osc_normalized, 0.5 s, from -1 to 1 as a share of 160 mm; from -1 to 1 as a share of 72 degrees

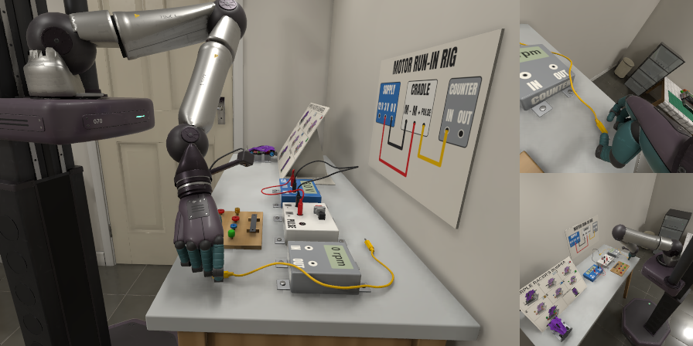R 437 -91 13, 11 7 -99, 50 -87 -1, 13, tips 17 28 106, 17 67 108, 7 44 71, -10 40 61, -22 39 56. Base. Camera 628 -470 315, -28 92 -28, 95 30 1

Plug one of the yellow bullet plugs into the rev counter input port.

[0.048, 0.026, 0.059, 0.031, 0.108, 0.523, 0.75, 0.000, 0.000, 0.000, 0.000, 0.000, 0.000, 0.000, -0.004, 0.006, 0.001, 0.005, 0.015, 0.001, -0.001, 0.009, 0.000, 0.000, 0.000]
